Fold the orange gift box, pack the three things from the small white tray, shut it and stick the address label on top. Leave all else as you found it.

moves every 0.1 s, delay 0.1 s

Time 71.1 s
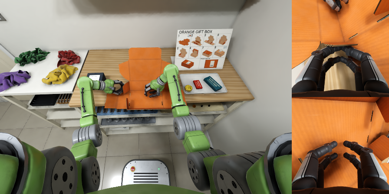C556 R505669371453588504412453505014t519485646i518515647m482516647r482484647e543623292 L458665380569561538478568430000t518507643i518496643m482495643r482505644e438628283 E500556

Lm500516492
Li500514493m500516493r500484492
L502501500t500491496i500513494m500515493r500485493
Rr500492501 L503501500t500493497i500511495m500512494r500488494
Rt499488504 Lt500494498i500509497m500511496r500489496
L502500500t500495498i500507497m500509496r500491496
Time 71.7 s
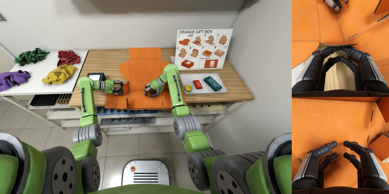C556 R505669371453588504412453505014t518485646i518515647m482516647r482484646e543623292 L458665380569561538478568430000t518508645i518496644m482494644r482505644e438628283 E500556

Lt500496499i500506498m500508497r500492497
Rr500493502 Li500504499m500506498r500494498
R500510497t500487504 Lt500498499i500502499m500504498r500496498
L504498499503506503500t500498500i500501500m500503499r500497499
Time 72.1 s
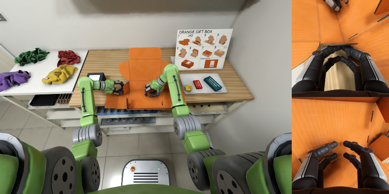C556 R505669371453588504412453505014t518486646i518515647m482516647r482484646e543623292 L459665380569561538478568430000t518508645i518496645m482494645r482506645e438628283 E500556

L507496497506513505500t500499500i500499500m500501499r500499499
Rr500494503 L509495496508517506500t500502501i500495502m500496501r500504501
L509496496508517506500
L508496497507514504500i500495501m500497501
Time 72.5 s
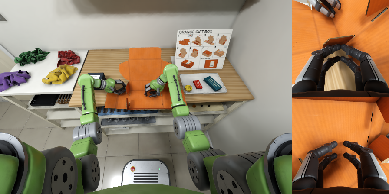C556 R504669371453588504412453506014t518486646i518515647m482516647r482484646e543623292 L462664379572564529457573446001t518510646i518492646m482491646r482509646e438626286 E500556

L504498499503507502500i500496501m500499501
Li500496501
hold
R500500500500500500500 L500500500500500500500
